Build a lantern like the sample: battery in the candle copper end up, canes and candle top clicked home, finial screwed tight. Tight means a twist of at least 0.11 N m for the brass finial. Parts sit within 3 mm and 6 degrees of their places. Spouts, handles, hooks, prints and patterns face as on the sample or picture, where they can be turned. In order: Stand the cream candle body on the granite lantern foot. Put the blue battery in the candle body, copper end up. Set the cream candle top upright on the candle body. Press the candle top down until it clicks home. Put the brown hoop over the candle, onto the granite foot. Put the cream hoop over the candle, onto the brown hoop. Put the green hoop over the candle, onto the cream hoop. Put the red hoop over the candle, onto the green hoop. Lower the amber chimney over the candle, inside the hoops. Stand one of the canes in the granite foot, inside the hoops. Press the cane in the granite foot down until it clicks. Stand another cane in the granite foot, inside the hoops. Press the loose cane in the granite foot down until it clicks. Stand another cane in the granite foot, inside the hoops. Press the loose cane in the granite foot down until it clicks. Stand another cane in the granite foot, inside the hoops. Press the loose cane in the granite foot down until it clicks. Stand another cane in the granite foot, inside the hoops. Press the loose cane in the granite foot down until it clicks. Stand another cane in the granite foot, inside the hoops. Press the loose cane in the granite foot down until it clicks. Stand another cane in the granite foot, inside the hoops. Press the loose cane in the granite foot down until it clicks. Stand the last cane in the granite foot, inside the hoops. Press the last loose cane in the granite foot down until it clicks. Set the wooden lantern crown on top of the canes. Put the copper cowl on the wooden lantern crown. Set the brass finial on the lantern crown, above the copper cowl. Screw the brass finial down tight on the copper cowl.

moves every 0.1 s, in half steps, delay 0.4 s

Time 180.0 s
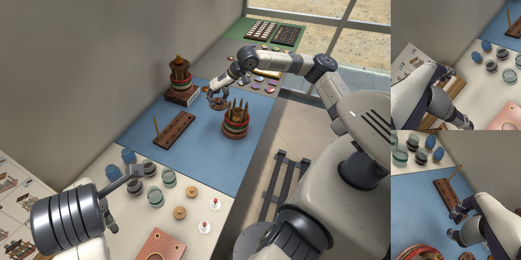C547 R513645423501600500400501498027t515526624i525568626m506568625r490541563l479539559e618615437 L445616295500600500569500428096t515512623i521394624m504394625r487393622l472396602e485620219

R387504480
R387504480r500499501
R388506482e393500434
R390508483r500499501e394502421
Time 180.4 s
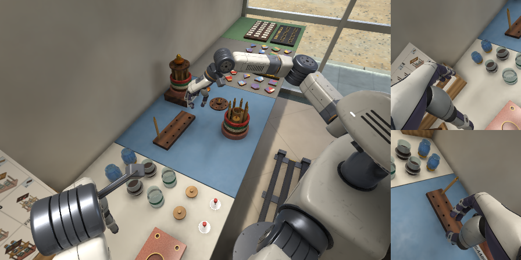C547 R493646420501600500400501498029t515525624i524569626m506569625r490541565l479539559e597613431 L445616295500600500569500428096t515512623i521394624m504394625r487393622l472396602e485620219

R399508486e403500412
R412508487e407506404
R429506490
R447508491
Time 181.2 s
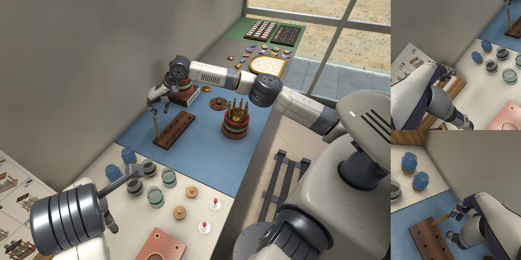C547 R455649413501600500400501498029t515525624i524569626m506569625r490540566l479539559e558615398 L444616295500600500569500428096t515512623i521394624m504394625r487393622l472396602e485620219

hold
B501499501
B503491510
B507477525
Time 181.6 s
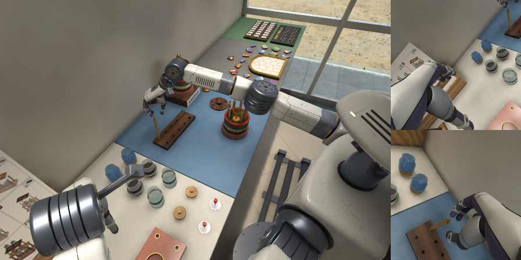C547 R454649413500600500400500498029t515525624i524569626m506569625r490540566l479539559e555615393 L445616295500600500569500428096t515512623i521394624m504394625r487393622l472396602e485620219

B513462541
B515454550
B513454549
B508463539
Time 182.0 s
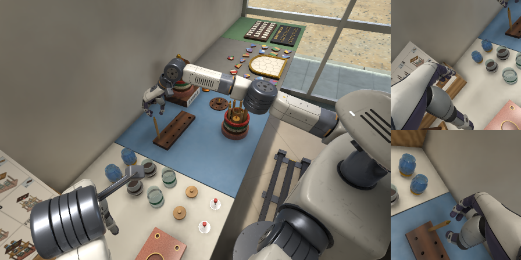C547 R452649411500600500400500494029t515525624i524569626m506569625r490540566l479539559e554615395 L447616292500600501572500431096t515512623i521394624m504394625r487393622l472396602e489620219

B504478524
hold
hold
hold
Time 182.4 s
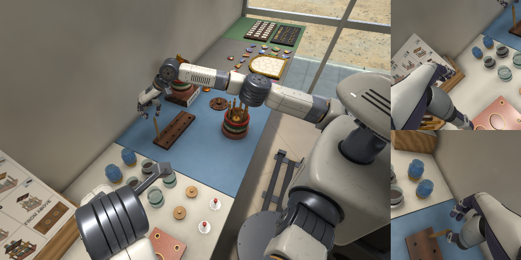C547 R449649408500600500402500481029t515525624i524569626m506569625r490540566l479539559e551615405 L460615290500600500581500441096t515512623i521394624m504394625r487393622l472396602e510621222

hold
hold
R501500502
hold
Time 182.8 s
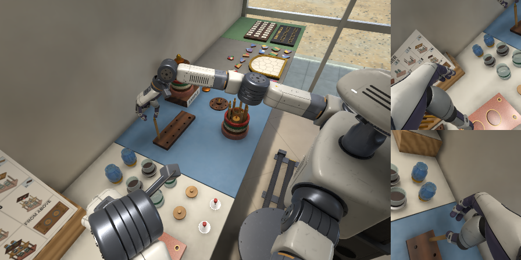C547 R448649407500600500402500480029t515525624i524569626m506569625r490540566l479539559e551615405 L459616289500600500581500441096t515512623i521394624m504394625r487393622l472396602e513620222

hold
hold
hold
R502490503
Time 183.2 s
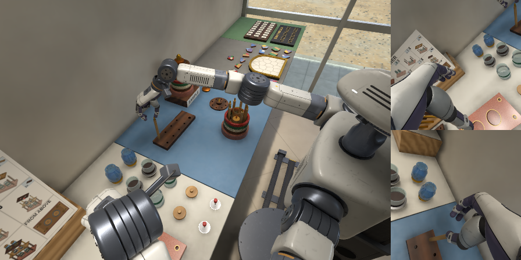C547 R448649407500600500402500480029t515525624i524569626m506569625r490540566l479539559e551615405 L459616289500600500581500441096t515512623i521394624m504394625r487393622l472396602e513620222

R503480508
R510482517500504500500
R516494526
R515510528500504500500
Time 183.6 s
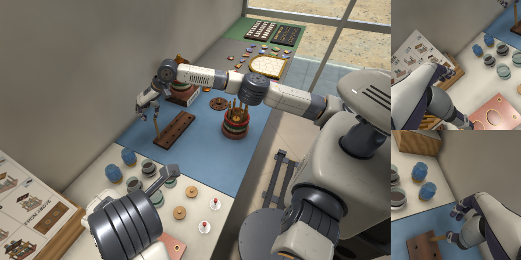C547 R448649407500600500402500480029t515525624i524569626m506569625r490540566l479539559e551615405 L460616289500600500581500441096t515512623i521394624m504394625r487393622l472396602e513620222

R508520519
R503516505
hold
hold
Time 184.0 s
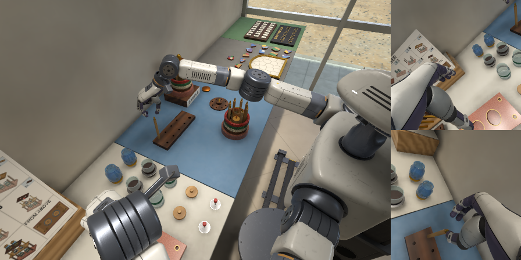C547 R451647412500600500401500483029t515525624i524569626m506569625r490540566l479539559e554614412 L460615289500600500581500441096t515512623i521394624m504394625r487393622l472396602e513620222

hold
hold
R500516500t500505500i500493500m500495500
R500532500
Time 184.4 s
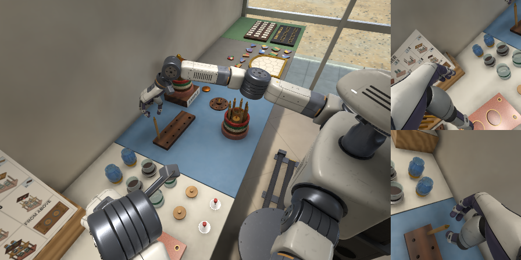C547 R451649412500600500401500483029t515525624i524569626m506569625r490540566l479539559e554615415 L460616289500600500581500441096t515512623i521394624m504394625r487393622l472396602e513620222

R501546502500502500500t500505500i499493500m500495500
R498546501t500504500i499493500m500495500
R498538501t500504500i500493500m500495500
R500526500t500504500i500493499m500495500
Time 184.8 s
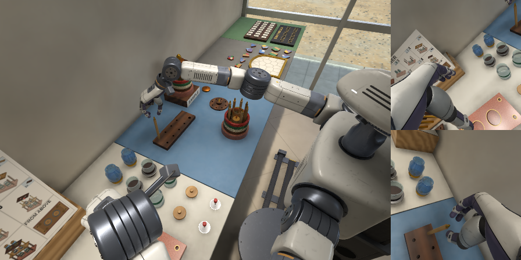C547 R451652412500600500401500483021t515528624i524564626m506565625r490540566l479539559e555617416 L460616289500600500581500441096t515512623i521394624m504394625r487393622l472396602e513620222

R502514499t500504500i500493499m500494500
Rt500504500m500495500
R500500500m500494500
Rt500504499m500498499
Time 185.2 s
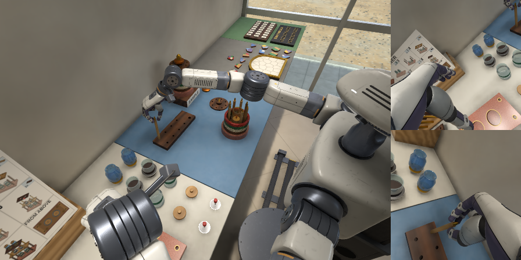C547 R451659412500600500401500484009t515533624i524555626m506559625r490540566l479539559e555621418 L460616289500600500581500441096t515512623i521394624m504394625r487393622l472396602e513620222

Rt500508497i499498499m499497498r500500497l500500498
hold
Rt500509498i499496499m500495498r500500497l501500497
Rm500494497r500500497
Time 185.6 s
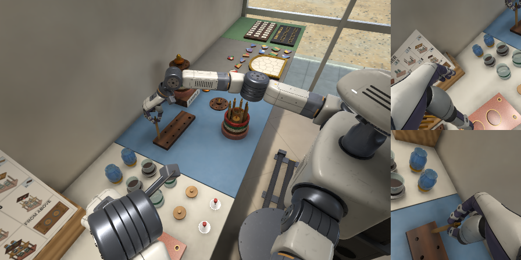C547 R451660412500600500401500484005t515534625i524551625m507556626r490540566l479539559e556622419 L460616289500600500581500441096t515512623i521394624m504394625r487393622l472396602e513620222

Rr500500497l501501498
R500492500t500506498i500498499m500495498r500500497l500500498
R500478500t500505498i500499499r500501498l500501498
R500452500m500496499
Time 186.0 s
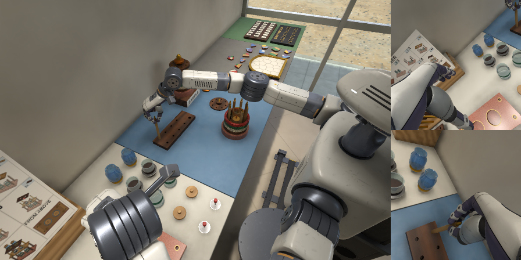C547 R451660412500600500401500484003t516536625i524551625m506556626r490540562l479539556e556622419 L460616289500600500581500441096t515512623i521394624m504394625r487393622l472396602e513620222

R500428500t500504499i499500500r500501501l500501500
R513416501500496500500l500500501
R537424503500488500500t499503499r500500502l500500502e528458536
R567438508500480500500i500499500
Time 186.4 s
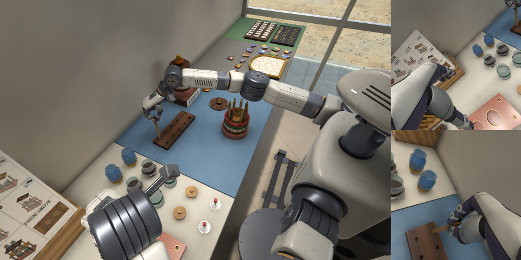C547 R451656412500600500401500484003t516536624i524550625m507557626r490541559l479540554e555619418 L460616289500600500581500441096t515512623i521394624m504394625r487393622l472396602e513620222

R595454513500474500500r500500502l500499502
R613466513500470500500
R619474511499466498500
R619480508499466498500e584508583
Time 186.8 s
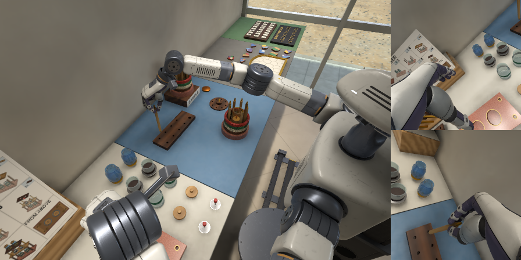C547 R457641413500600500403500477004t515535624i523551625m507556626r490541561l479540556e560612423 L459616289500600500581500441096t515512623i521394624m504394625r487393622l472396602e513620222

R619484508499466498500m500497498e584510573
R619490511499466498500r500500501e585514564
R620492513499466498500e581516555
R620494513499466498500t500503500e582520549
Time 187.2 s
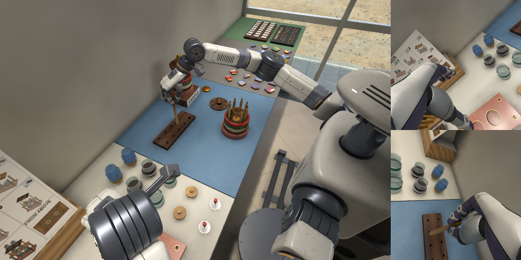C547 R480635415499600501410500456004t515535624i524551625m507556626r490541563l478539557e576612443 L460616289500600500581500441096t515512623i521394624m504394625r487393622l472396602e513620222

R620494510499464498500e576520541
R617496509499464498500e577518536
R620500510499464498500
R619504511499466498500
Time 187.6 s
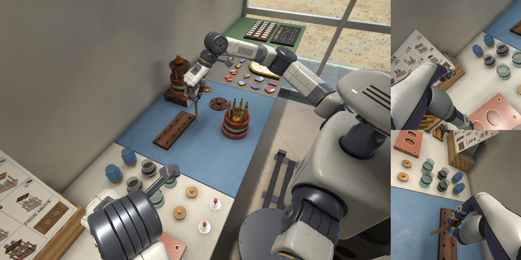C547 R503633417499600501422500437004t515535625i524551625m507557626r490541564l478539557e593615455 L460616289500600500581500441096t515512623i521394624m504394625r487393622l472396602e513620222

R614508512499468498500
R595512509500474497500
R565512505500480497500
R536512502499488498500
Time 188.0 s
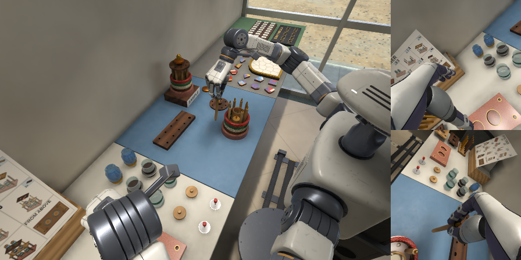C547 R527632419499600500440499420004t515535625i524551625m507557626r490541564l478539557e609619462 L460616289500600500581500441096t515512623i521394624m504394625r487393622l472396602e513620222

R516508501
hold
hold
hold
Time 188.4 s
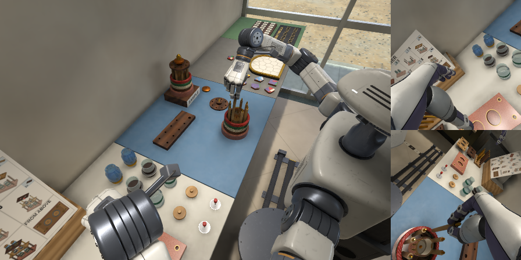C547 R541634420499600500452500412004t515535625i524551625m507557626r490541564l478539557e619623464 L460616289500600500581500441096t515512623i521394624m504394625r487393622l472396602e513620222

R501506502503500498500
R503516505504500499500
R502536503504500499500
R501556502e520516503
R500568500
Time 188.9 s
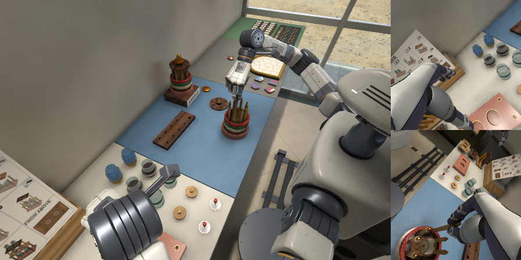C547 R542634421499600500452500412004t515535625i524551625m507557626r490541564l478539557e620623464 L460616289500600500581500441096t515512623i521394624m504394625r487393622l472396602e513620222

R500570500
R499558498
R498544497
R499526498
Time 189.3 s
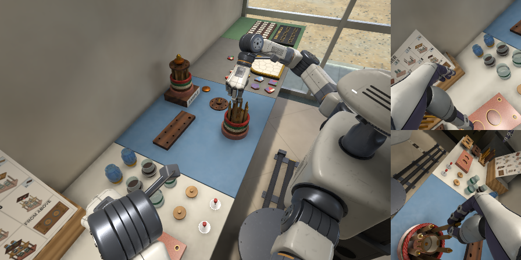C547 R542644421500600503452502412004t515535625i524551625m507557626r490541564l478539557e623626465 L460616289500600500581500441096t515512623i521394624m504394625r487393622l472396602e513620222

R500516500
R500510500
R500510500
R499510498
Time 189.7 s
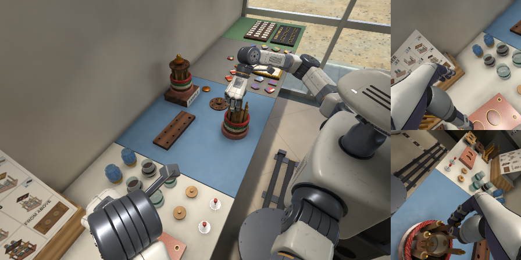C547 R542653421500600503452502412004t515535625i524551625m507557626r490541564l478539557e624630465 L460616289500600500581500441096t515512623i521394624m504394625r487393622l472396602e513620222

R499510496503500500500
hold
hold
hold
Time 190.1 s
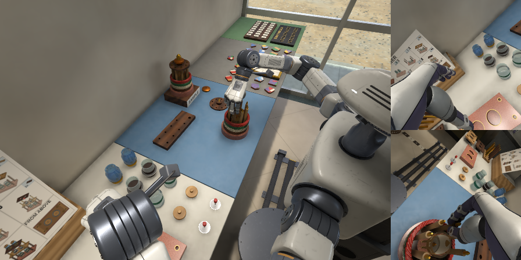C547 R542656421500600502452502412004t515535625i524551625m507557626r490541564l478539557e625631465 L460616289500600500581500441096t515512623i521394624m504394625r487393622l472396602e513620222

R498502501t500503499i500501500m499498499
Rt500501500i500501500m500499500
R500494503494500499500t500499500m500501500
R501482504493500500500t500496500i500503500m501503500
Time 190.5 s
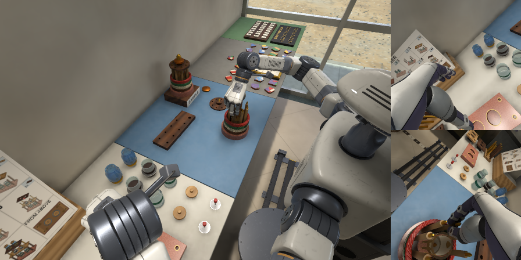C547 R542657420500600504452503412004t515535625i524551625m507557626r490541564l478539557e625631465 L460616289500600500581500441096t515512623i521394624m504394625r487393622l472396602e513620222

R500478507494500499500t500495500i500505500m500505500
R499480506i500510500m500505500r500500501l500500501
R500488503t500500499i500508500m499502499r500500502l500500502
hold
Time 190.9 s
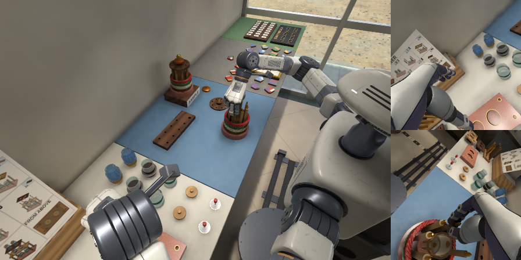C547 R542655421500600501452500412008t515533625i524553625m507559626r490541564l478539557e625632465 L460616289500600500581500441096t515512623i521394624m504394625r487393622l472396602e513620222

Ri500501500
R500500500t500501500r500499501
Rl501500501
hold
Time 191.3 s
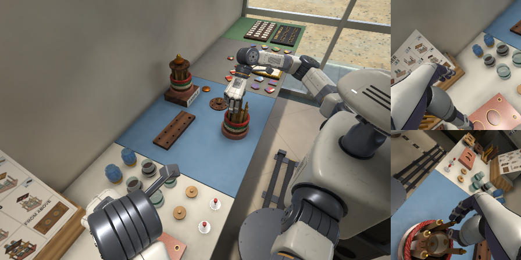C547 R542653421500600500452500412015t515531624i524561625m506562625r491541565l478539559e624631465 L460616289500600500581500441096t515512623i521394624m504394625r487393622l472396602e513620222

hold
Rt500505500i500495500m500495500
hold
Rt500505500i500495500m500495500
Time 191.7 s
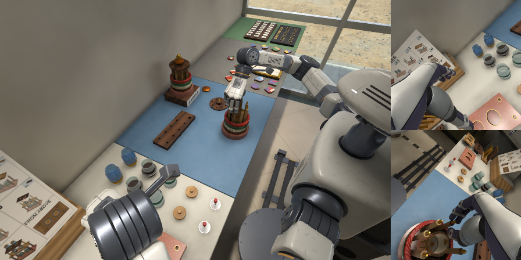C547 R542653421500600500452500412014t515532624i524561625m506562625r491540566l479539560e624631465 L460616289500600500581500441096t515512623i521394624m504394625r487393622l472396602e513620222

Rt500505500i500495500m500495500
Rt500504500i500495500m500495500
Rt500505500i500495500m500495500
R499502498t500503499i499499499m500499499
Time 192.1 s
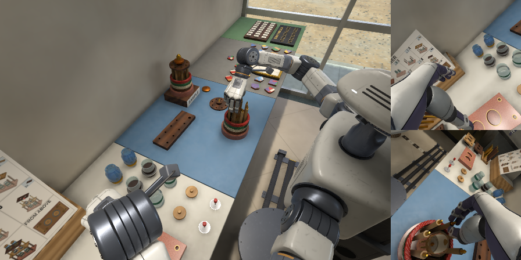C547 R542653421500600500452500412004t515537624i524556626m506556625r491540566l479539560e624631465 L460616289500600500581500441096t515512623i521394624m504394625r487393622l472396602e513620222

R498506497t500508497i499497498m500498498r500500498l500500498
R498512497t500507497r500500497
R499518498t500508497i499495498m500496498l500500497
R500522500500500500500i499495499r500500497
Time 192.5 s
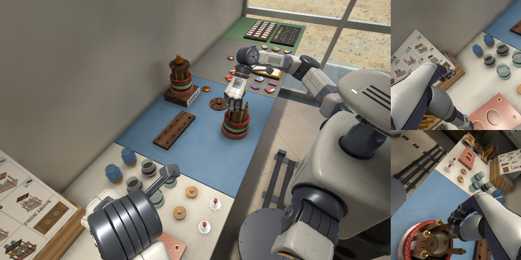C547 R542653421500600500452500412000t515539625i524553626m506554626r491540566l479539560e624631465 L460616289500600500581500441096t515512623i521394624m504394625r487393622l472396602e513620222

R500526503r500500497l501500498
R501526502m500498500l501501498
Rr499500497l500501498
R501520502
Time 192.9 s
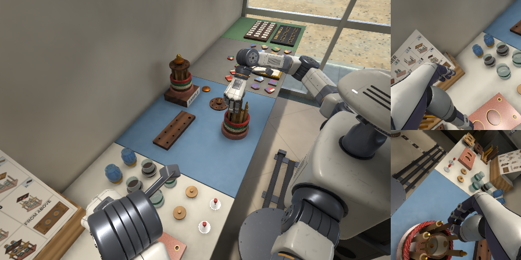C547 R541654421499600500452500412000t515540624i524552625m506551624r491540563l479539557e624631465 L460615289500600500581500441096t515512623i521394624m504394625r487393622l472396602e513620222

R501506502r500501498l500500498
R501488502
R501468502e494480502
R500458500t501507498r499501499l500501499
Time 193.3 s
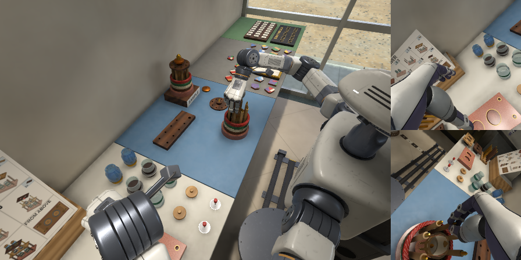C547 R541654421499600500452500413000t515539624i524551625m506551624r490540560l479540554e624632465 L460616289500600500581500441096t515512623i521394624m504394625r487393622l472396602e513621222

R500470497r499501499
R499490498m500499500
Rr500501500
Rt500504499r500501500
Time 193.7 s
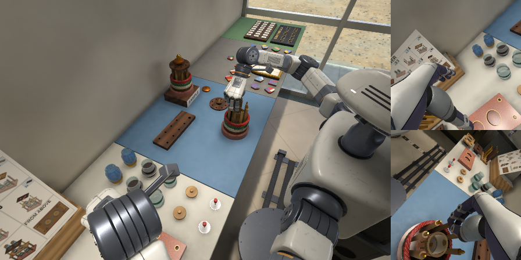C547 R541649421500600500452500412000t515544623i523550625m506551624r490541559l479540553e623629465 L460615289500600500581500441096t515512623i521394624m504394625r487393622l472396602e513620222

hold
R498490501t500497500i500504500m500505500r500500501l500500501
R494478509500504500500t500483501i502517501m500518501r500499505
R479476530500512500500t500472501i501525500m500523500r500499504l501498505
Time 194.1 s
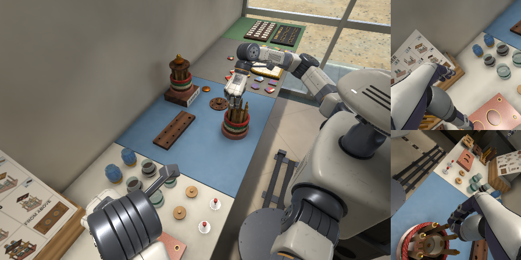C547 R541648421500600500452500412000t515543623i524551625m506551625r490542558l478541552e623628465 L460616289500600500581500441096t515512623i521394624m504394625r487393622l472396602e513620222

R466482552500520500500t500474501i500524500m500523500l500499503
R456502573500528500500r500500502
R456522586500532500500i499506500r500500502l500500502e497502500
R460540592500534500500r500500502e506508501
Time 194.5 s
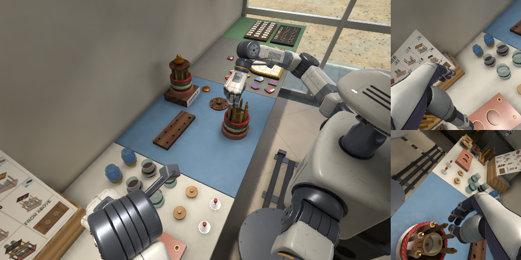C547 R539645423500600500449500414022t515529624i525566626m506566625r490541562l478540554e622627464 L460616289500600500581500441096t515512623i521394624m504394625r487393622l472396602e513620222

R466546593501534502500r500500502e508510501
R474552595501534502500l500500502
R482556592501534502500r500499501
R489560591500532500500r500499501
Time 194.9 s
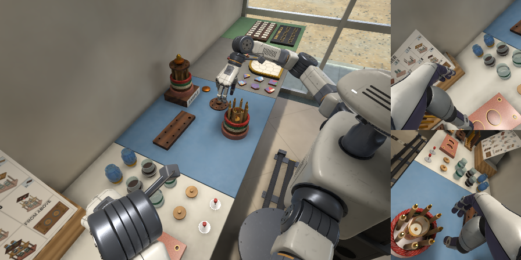C547 R531648439500600500432500426052t515513625i524580626m506580625r490541564l478540558e621627464 L460616289500600500581500441096t515512623i521394624m504394625r487393622l472396602e513620222

R495562590502532499500l501500500
R501564588502530499500
R506568584501528502500
R510570576501526502500
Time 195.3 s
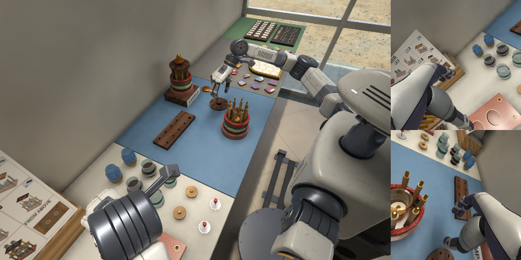C547 R527660460500600499416500446052t515513625i524580626m506580625r490540566l478540560e623631465 L460616289500600500581500441096t515512623i521394624m504394625r487393622l472396602e513620222

R513568567501522502500e517518500
R511556546500516500500
R505540524500508500500
R501522509
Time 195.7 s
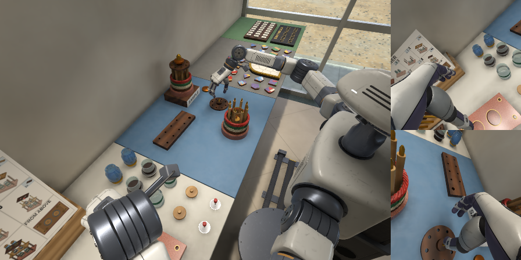C547 R528674476500600500407500464052t515513625i524580626m506580625r490540566l479540559e626636464 L460616289500600500581500441096t515512623i521394624m504394625r487393622l472396602e513620222

hold
hold
hold
hold
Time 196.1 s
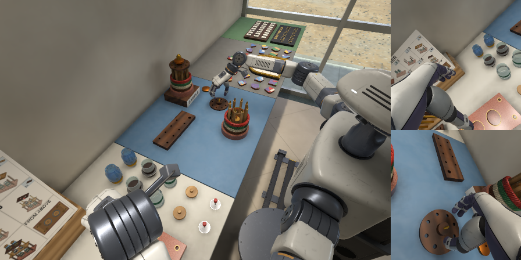C547 R529681481500600499405500469052t515513625i524580626m506580625r490540566l479540559e627638464 L460616289500600500581500441096t515512623i521394624m504394625r487393622l472396602e513620222

R500514500t500505500i500495500m500495500
R499530498
R500546500t500505500i500495500m500495500
R500546500t500505500i500494500m500495500
R500538500t500504500i500494500m500495500
R499526498t500504500i500494500m500495500
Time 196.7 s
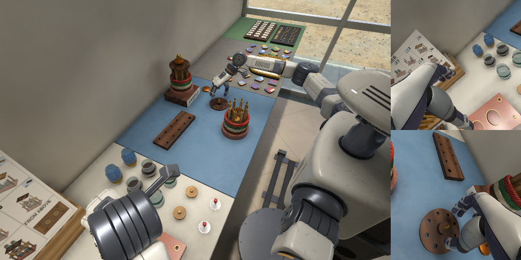C547 R529684481500600500405500469045t515516625i524577626m506576625r490540566l479540559e627640464 L460616289500600500581500441096t515512623i521394624m504394625r487393622l472396602e513620222

R500514500t500505500i500494500m500495500
Rt500505500i500494500m500495500
Rt500505500i500494500m500495500
Rt500501499i500499499m500495500
